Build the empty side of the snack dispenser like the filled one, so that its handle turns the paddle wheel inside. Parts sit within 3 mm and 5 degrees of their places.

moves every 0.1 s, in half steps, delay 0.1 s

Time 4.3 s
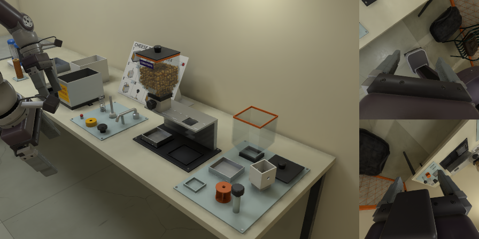C529 R428607406528590534482470594094e355518390 L391618508534590473497473404094e336519486

hold
R500498500 B501498503
B504494510
L500498498 B508489520
B512484530
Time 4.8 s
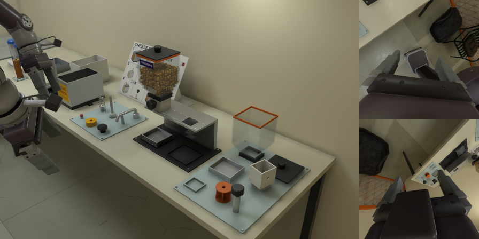C529 R430607407527590534480470593094e356518389 L390618508535590474498473404094e337519486

B515478540
B519473549
B523468558
B526464566
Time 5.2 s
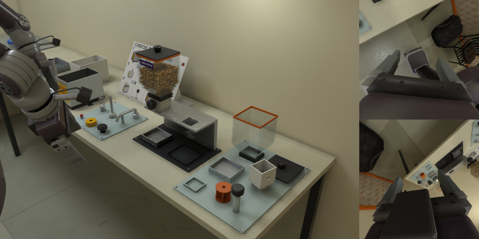C529 R442607414523590538469470590094e369518388 L390617510538590479510473404094e339519481

B528462571
B531460576
B533457579
B533456582
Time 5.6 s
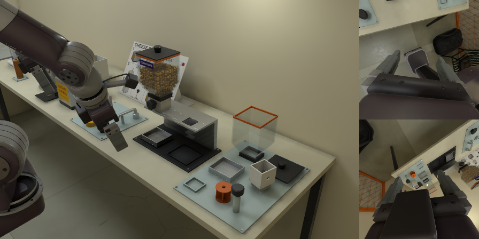C529 R460607430514590542450470581094e394518389 L390617512541590487530473409094e345519474

B534455584
B534456583
B533456582
B532458578
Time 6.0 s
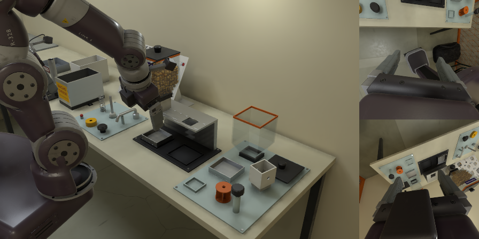C529 R477607452504590544432470567094e422518396 L389617515543590497551473419094e354519467

B530460574
B527464568
B525467563
B522471554
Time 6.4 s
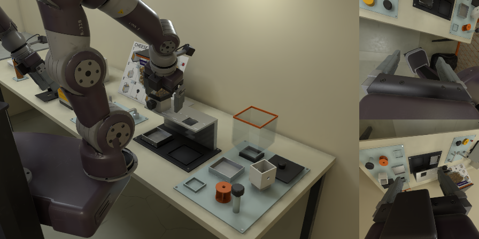C529 R487607474494590543420470551094e445518408 L387618517543590507568473431094e364519463

B518475544
R496498498 B514480536
B509486526
B505491516
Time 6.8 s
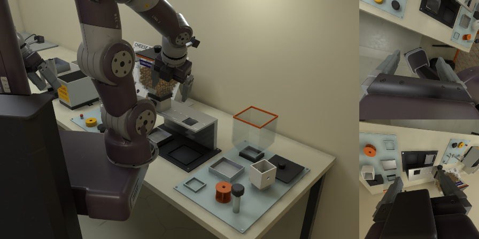C529 R491607489489590542414470541094e458518419 L386618519541590512576473440094e370519462

hold
hold
hold
hold
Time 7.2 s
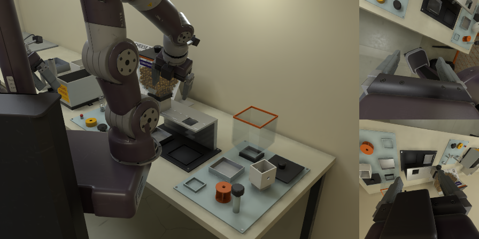C529 R490607490488590542413470539094e461518421 L385618518541590512577473442094e371519461

hold
hold
hold
hold
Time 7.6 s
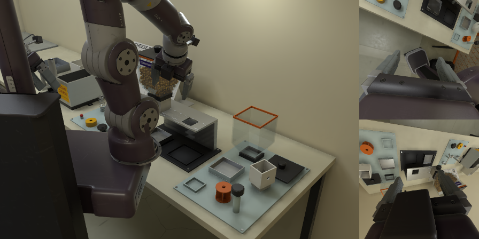C529 R490607490488590542413470540094e461518421 L385618518541590512577473442094e371519461

R508512497502490494460
R520526495501478486460
R532542494498464474460
R539552491497452464468
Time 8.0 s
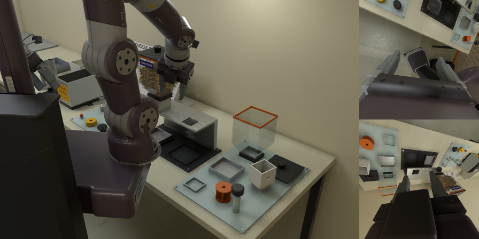C529 R493611490490590542408476530040e462517423 L385618518541590512577473442094e371519461

R543558489493444458500
R543558489487442459500
R543558489483438459500
R543556489481438463500
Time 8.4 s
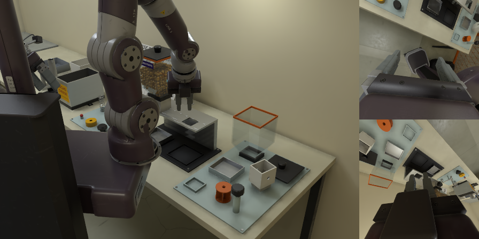C529 R502623488501594533401504491022e470517432 L385618518541590512577473442094e371519461

R543556489480436465500
R541558489480436467500
R541558491482436471500e544524553
R541558491482434475500e544530549 Le502504496
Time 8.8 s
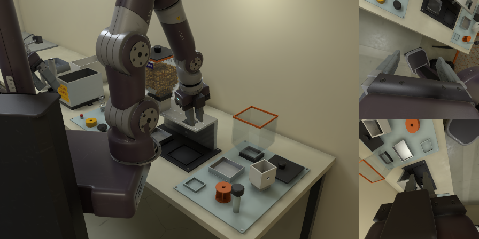C529 R511635486511597522419522446022e479520443 L385618518541590512577473442094e371519461

R539556491484434477500e541536539 Le500500498
R540554493488432477500
R540554495492432474500
R542556497494432474500e557538540
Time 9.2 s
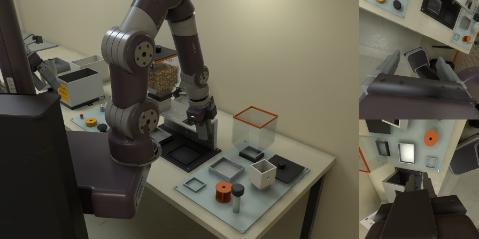C529 R519647485517597519458525413022e489527453 L385618518541590512577473442094e371519461

R542556497494434472500
R542554497492434468500
R540554499492434467500
R538554501492434467500
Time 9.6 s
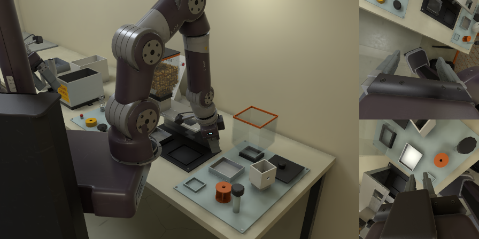C529 R528659485526593524509523403022e500536460 L385618518541590512577473442094e371519461

R536554503494434468500
R534554506494434470500
R535558508492440472500
R533560510492450476500
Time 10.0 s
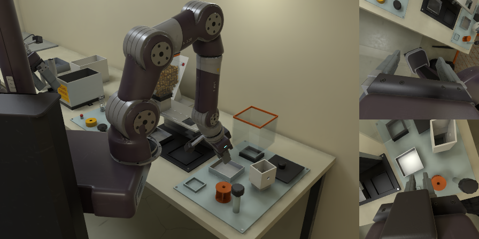C529 R536671486532589533556510418022e512549464 L385618518541590512577473442094e371519461

R529554512493468482500
R521544513495484490500
R513528507
R506514504
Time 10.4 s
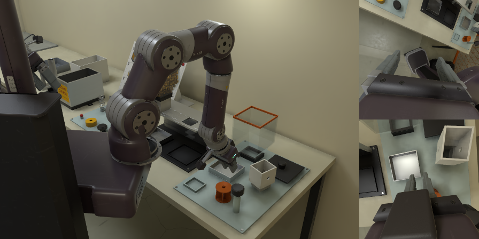C529 R541682489534587536572500431022e519562467 L386618518541590512577473442094e371519461

R502502502
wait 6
R498498498
hold
hold
hold
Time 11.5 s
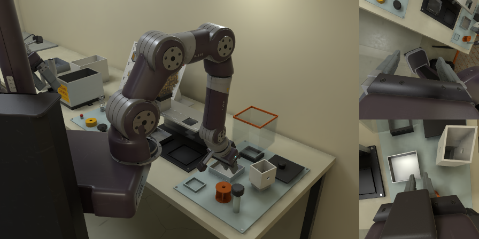C529 R542683490534587536572500431022e520564467 L385618518541590512577473442094e371519461

R502504500
R506514504502498498500
R511526509
R513534513
R513534513
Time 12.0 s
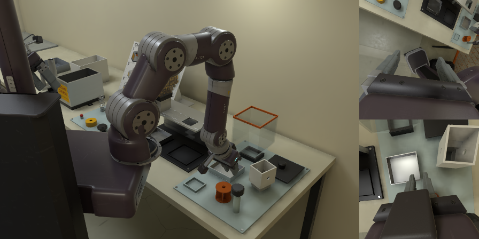C529 R543687491535586537573500431022e521568468 L385618518541590512577473442094e371519461

R511530511
R509520507
R504510504500500500478
R500504502
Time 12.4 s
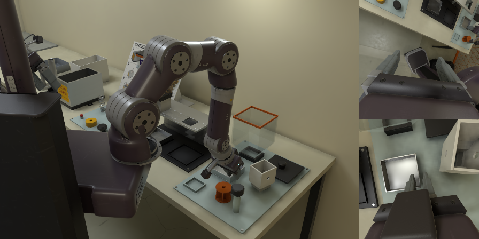C529 R546693493535586537573500431022e523575470 L386618519541590512577473442094e371519461

hold
R500500500
hold
hold
hold
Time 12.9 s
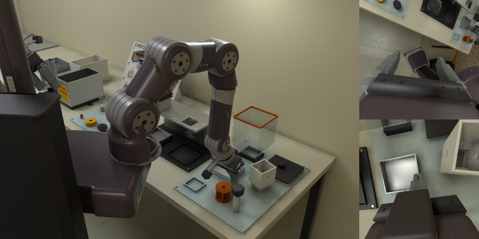C529 R546694494535586537573500431002e523575470 L385618518541590512577473442094e371519461

hold
R500492500
R498480500
R490460503
R474444506
R445440516
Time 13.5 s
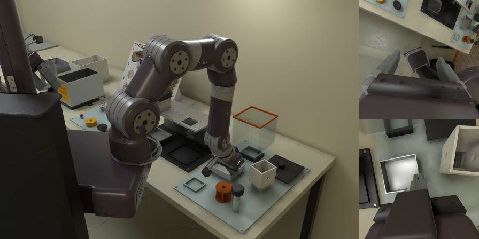C529 R546690494535586536573500431002e522571470 L386618519541590512577473442094e371519461

R416446528500502500500
R395466539
R385484548500502500500
R384500556
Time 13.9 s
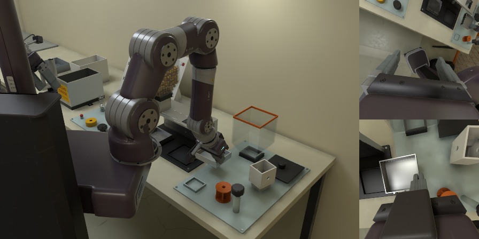C529 R530680500535586536572499430002e508561477 L385618518541590512577473442094e371519461

R392510560502502502500
R416520562
R444526562
R478522552500500502500
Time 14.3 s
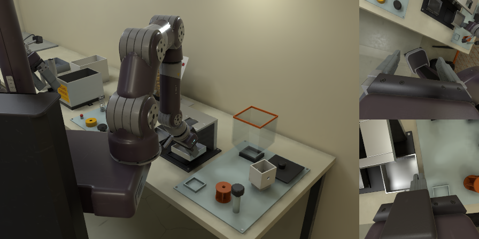C529 R509682512536586535570499429002e487563490 L385618519541590512577473442094e371519461

R503516536
R512508521
R509504509
hold
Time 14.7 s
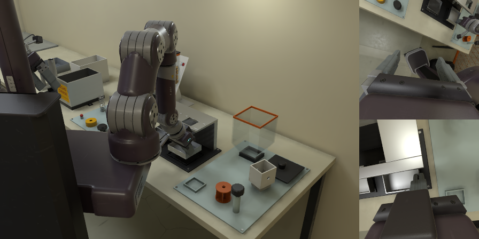C529 R507686521535587535570500429002e484567494 L385618519541590512577473442094e371519461

R500498500
hold
hold
R500498498502500500500
hold
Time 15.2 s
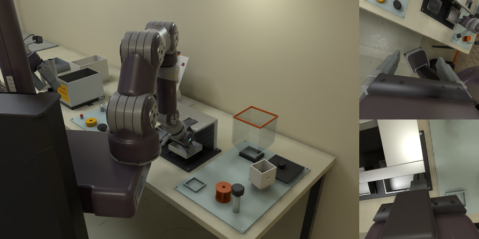C529 R507687521536587535570500429002e485568494 L385618519541590512577473442094e371519461

hold
hold
R500502500
R500508500502500500500
R498516500504502502500
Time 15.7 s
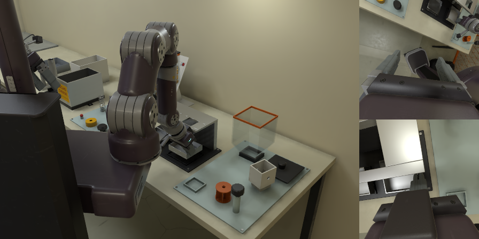C529 R507687522536587535570500429002e485568494 L385618518541590512577473442094e371519461

R498522498506502502500
R498522496
R500518498
R500512500
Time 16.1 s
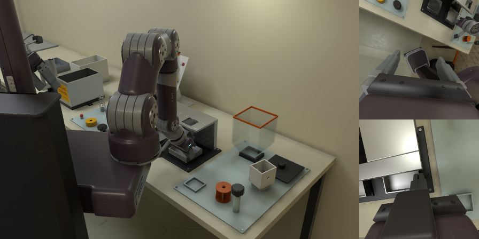C529 R507692522536586537570502428002e485573495 L385618519541590512577473442094e371519461

R500508498
hold
hold
hold
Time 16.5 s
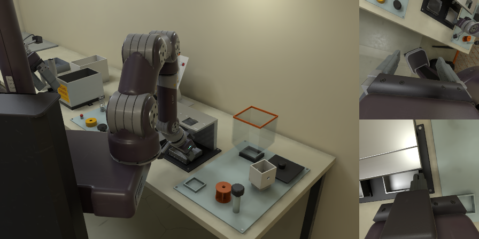C529 R507693522535586537570502428002e486575496 L385618518541590512577473442094e371519461

R500502498500500500514
R500500498
hold
hold
hold
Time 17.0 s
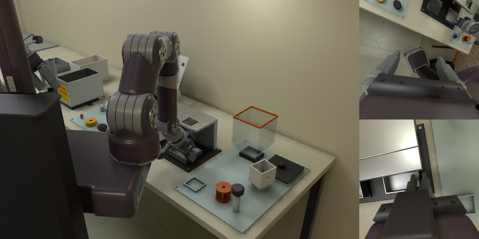C529 R507694522535586537570502428016e486575496 L385618519541590512577473442094e371519461

R496486494
R493474484
R502456466500502502500
R516444445498504504500
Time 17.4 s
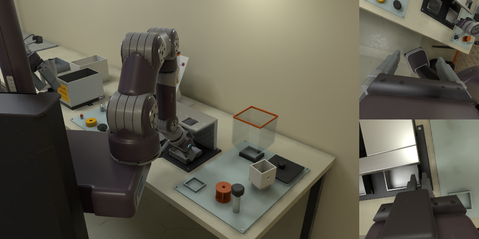C529 R506690520535586537570502429016e485573495 L385618519541590512577473442094e371519461

R541436427494508506500
R564436415492510507500
R582436414492512507500
R593436419492514507540
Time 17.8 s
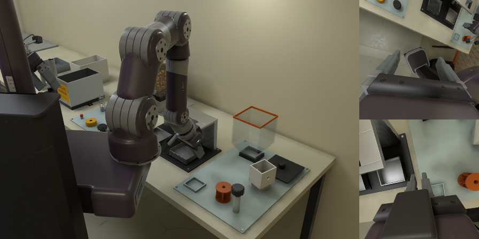C529 R516677504533589533566503425016e493559484 L385618518541590512576473442094e371519461

R601440429491514509540
R608444432491512509540
R614452438490512507538
R616464446490514505500
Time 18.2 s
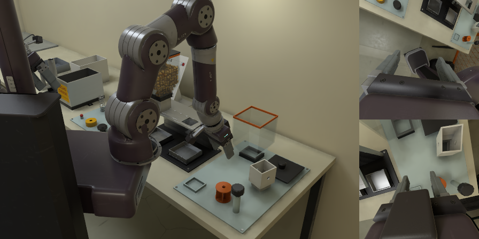C529 R537665490530592525559503419071e506546466 L385618518541590512577473442094e371519461

R613484456492512505500
R604506467492510505500
R581524478
R554530492496504500500
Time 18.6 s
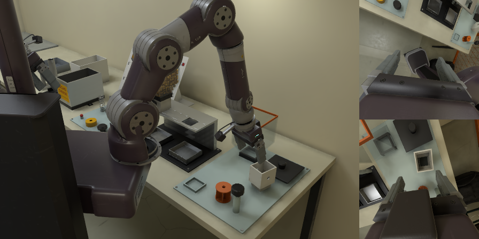C529 R559664482528594518553501415084e518545459 L385618518541590512577473442094e371519461

R528524498
R512512499
R506502500
hold
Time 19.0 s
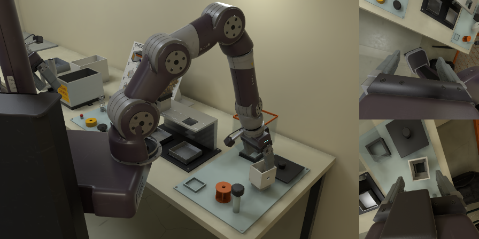C529 R564669482527595517552500415084e524550460 L386618518541590512577473442094e371519461

hold
R500498498
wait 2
R500504500502500500500
R504512500
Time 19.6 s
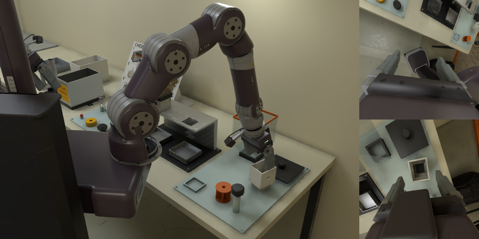C529 R564669482528595517552500415084e524551460 L386618518541590512577473442094e371519461

R508524501
R512534505502500498500
R513538507
R510536505
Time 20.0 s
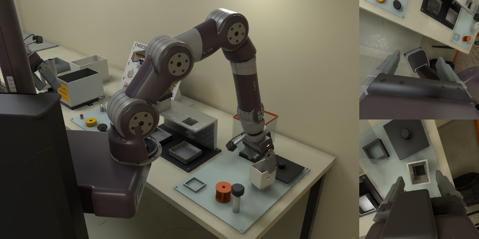C529 R566674483528594518552501415084e527555461 L386618518541590512577473442094e371519461

R508532503
R506526504
R504516504
R502508502500498500460
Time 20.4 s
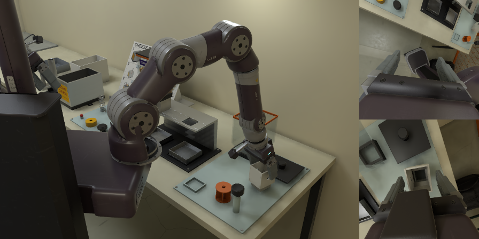C529 R569681484528594518552501414084e530562462 L386618518541590512577473442094e371519461

R500502500500500500460
R500500498500500500460
R498500498500500500490
R498500498500500500490
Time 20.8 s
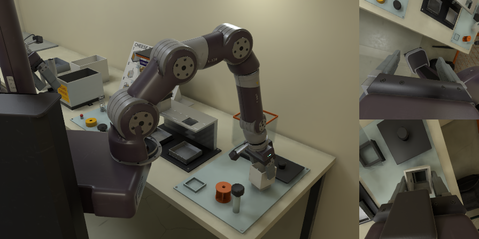C529 R569683485528594518552501415062e530564463 L385618518541590512577473442094e371519461

R498500498500500500490
hold
hold
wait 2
R498492498
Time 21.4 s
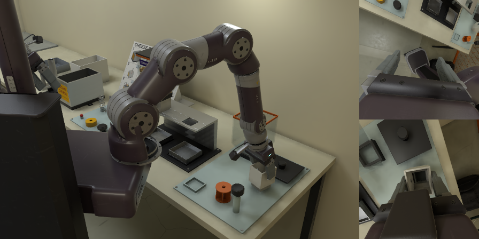C529 R569683485528594518552501415062e530564463 L385618518541590512577473442094e371519461

R498480498
R494456502498496498500
R485436511494488498500
R466418526488472499500
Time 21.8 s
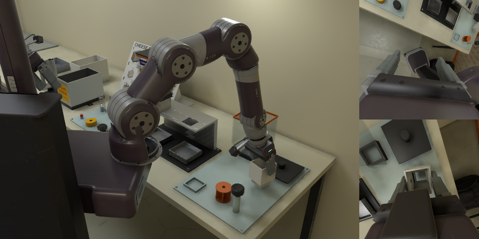C529 R569677485528594517554499416062e529560462 L386618518541590512577473442094e371519461

R449408544484454499500e454418523 Le500500498
R432412557482442499500e444422528
R418422566484436501500e434436525
R413428574486430501500e431448519
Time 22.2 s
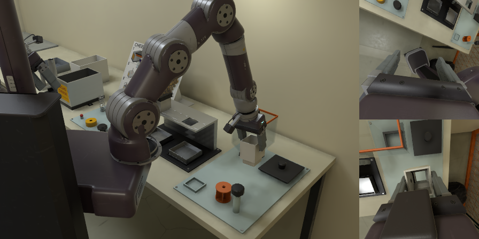C529 R558659495524596515579490439062e519545466 L386618519541590512577473442094e371519461

R407434579490428505500
R407438581496426506500
R406440583501422510500
R404446583503418512500
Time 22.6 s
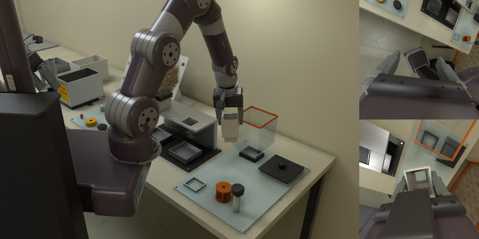C529 R539646511513597519599489487062e505535469 L385618519541590512577473442094e371518462

R402450585507418512500
R400460585511418513500
R402470583513418515500
R415490570511432515500
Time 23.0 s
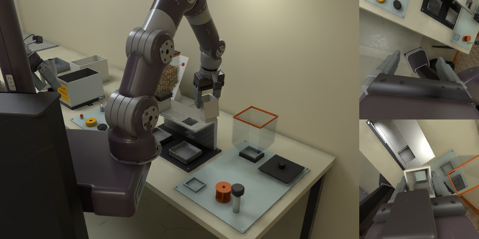C529 R519637529493597524590496544062e497533472 L385618519541590512577473442094e371518462

R432510555507450514500
R456524535505470510500
R479528516
R492522503
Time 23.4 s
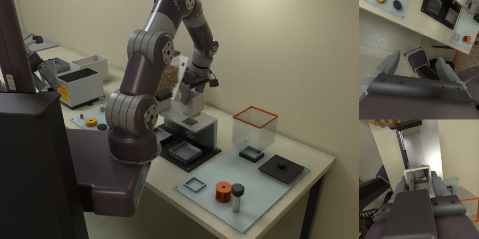C529 R507640539478595523572500570062e495538480 L385618519541590512577473442094e371518462

R498512498
R500506498500500500500
hold
hold
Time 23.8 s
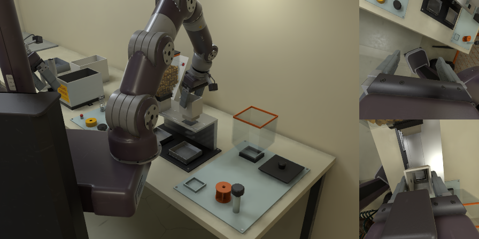C529 R506643539477595523571500570062e496540482 L385618518541590512577473442094e371518461

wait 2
R498500498
R496504498
R496508498500498500500
R496512498
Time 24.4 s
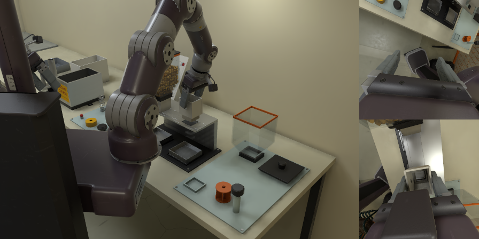C529 R506644539477595523571500570062e496541482 L385618518541590512577473442094e371518462

R498514498
R498516498
R500518498
R500520498
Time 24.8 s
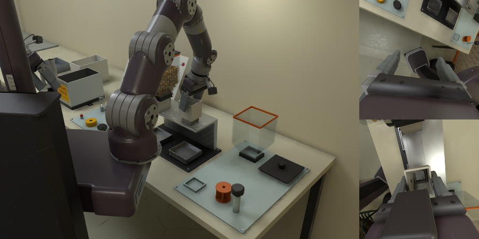C529 R506647540477595523571500571062e497543484 L385618519541590512577473442094e371518462

R500520498
R500516498
R498510498
R498506498
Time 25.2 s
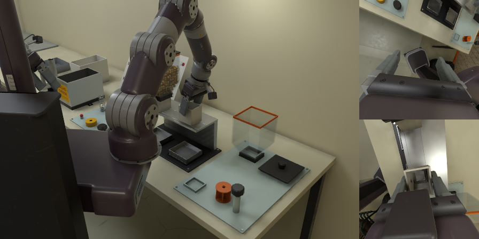C529 R506651540477595523571500571062e498545485 L385618519541590512577473442094e371518462

hold
hold
hold
R500500498500500500516
